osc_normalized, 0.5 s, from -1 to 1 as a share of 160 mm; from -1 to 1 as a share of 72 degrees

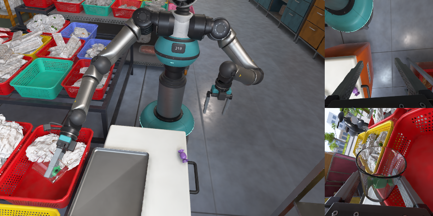R 648 -430 142, 89 -18 -42, -45 -27 -85, 73. L 279 196 196, 0 0 -100, -1 100 0, 80. Camera 1062 -79 831, -77 3 -63, -4 100 9

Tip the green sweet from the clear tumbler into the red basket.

[0.002, -0.002, -0.063, 0.402, -0.073, -0.184, -0.59, 0.000, 0.000, 0.000, 0.000, 0.000, 0.000, -1.00]
